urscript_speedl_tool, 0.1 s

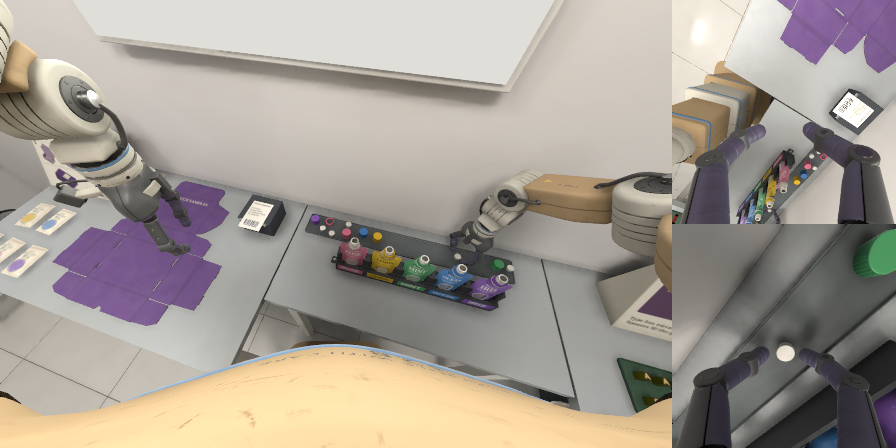R 400 656 335, 0 100 0, 41 0 -91, 31, tips 0 -24 146, 0 24 146. L -277 345 219, 0 100 0, -32 0 95, 40, tips 0 29 146, 0 -28 146. Base. Head 0 55. Camera 684, 0 82 57, 100 0 0

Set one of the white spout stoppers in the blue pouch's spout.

speedl(in_tool([-0.001, 0.001, 0.010, 0.02, 0.00, 0.04]), a=5) # right
rq_move(193) # right
set_thumb([0.000, -0.001, 0.009]) # right
set_index([0.000, 0.012, 0.005]) # right
speedl(in_tool([0.000, 0.000, 0.000, 0.00, 0.00, 0.00]), a=5) # left
rq_move(174) # left
set_thumb([0.000, 0.000, 0.000]) # left
set_index([0.000, 0.000, 0.000]) # left
set_base([0.000, 0.000, 0.00])
set_head([0.00, 0.00])
